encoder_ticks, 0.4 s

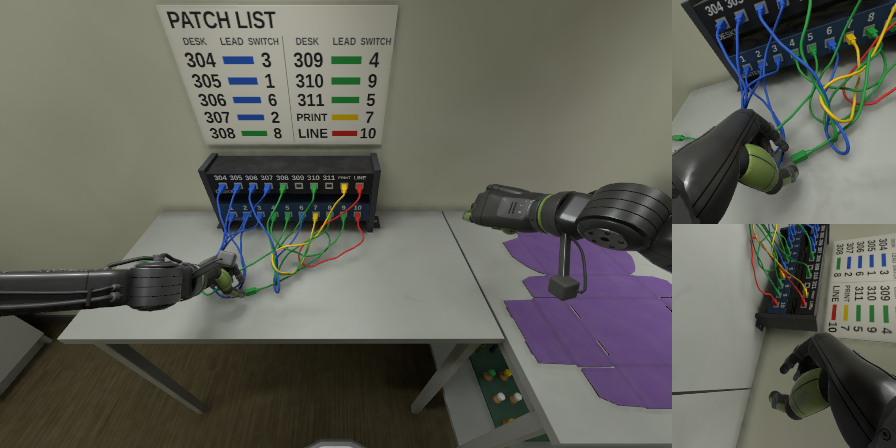R joints 96 81 -92 125 64 -44 -23, 496 -307 1009, 63 -33 -71, 46 89 0, 15, tips 15 26 124, 15 68 125, 7 43 74, -10 40 66, -22 39 60. L joints 109 63 -136 127 32 -47 114, 448 226 850, 8 -31 -95, -97 -26 0, 12, tips 15 -28 124, 15 -66 125, 7 -43 75, -10 -40 66, -22 -39 60. Torso joints 375. Base. Head 0 42. Camera 105 0 1351, 75 0 -66, 0 -100 0
3145,2969,1006,3466,2781,1544,1786,15,15,26,124,15,68,125,7,43,74,-10,40,66,-22,39,60,3288,2759,506,3492,2412,1513,3341,12,15,-28,124,15,-66,125,7,-43,75,-10,-40,66,-22,-39,60,375,0,0,2048,2048,2521

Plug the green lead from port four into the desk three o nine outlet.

3146,2968,1007,3466,2782,1543,1786,15,15,26,124,15,68,125,6,43,74,-10,40,66,-22,39,60,3285,2771,510,3481,2417,1543,3328,11,15,-28,124,14,-66,125,7,-43,75,-11,-40,66,-22,-39,60,374,0,0,2048,2048,2522
